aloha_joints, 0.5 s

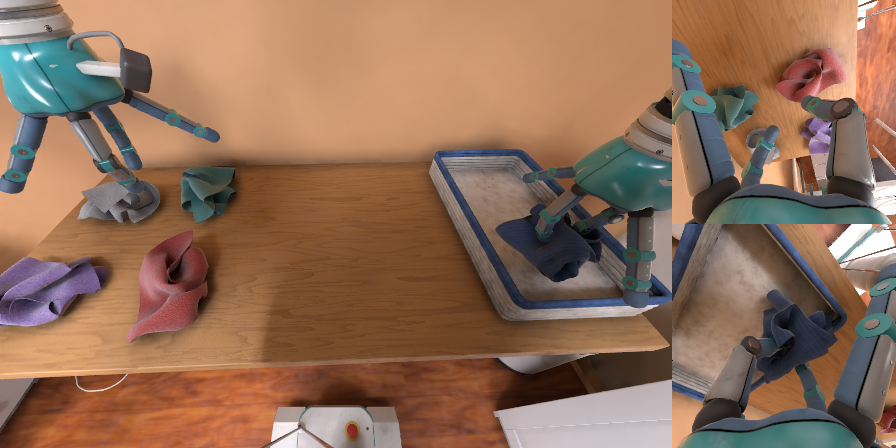R joints 46 66 -68 118 67 -75 -29, 359 -301 110, 1 1 -100, -2 100 1, 12, tips 0 -7 123, 98 0 107, 0 18 126, -98 0 107. L joints 72 62 -83 115 -98 74 -81, 396 243 186, -1 -1 -100, -86 -51 1, 36, tips 0 33 123, 98 0 107, 0 -17 123, -99 0 106. Torso joints 632. Base. Head 0 48. Camera 155 0 354, 67 0 -74, 0 -100 0
[1.248, 1.087, -1.444, 2.015, -1.705, 1.286, -1.414, 0.29, 0.000, 0.033, 0.123, 0.098, 0.000, 0.107, 0.000, -0.017, 0.123, -0.099, 0.000, 0.106, 0.797, 1.157, -1.193, 2.059, 1.165, -1.306, -0.499, 0.10, 0.000, -0.007, 0.123, 0.098, 0.000, 0.107, 0.000, 0.018, 0.126, -0.098, 0.000, 0.107, 0.632, 0.000, 0.000, 0.000, 0.001, 0.838]

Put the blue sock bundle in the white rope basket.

[1.248, 1.087, -1.444, 2.015, -1.705, 1.286, -1.414, 0.29, 0.000, 0.033, 0.123, 0.099, 0.000, 0.106, 0.000, -0.017, 0.123, -0.099, 0.000, 0.106, 0.755, 1.122, -1.225, 1.987, 1.113, -1.251, -0.560, 0.00, 0.000, 0.003, 0.117, 0.098, 0.000, 0.106, 0.000, 0.000, 0.117, -0.098, 0.000, 0.106, 0.632, 0.000, 0.000, 0.000, 0.002, 0.838]
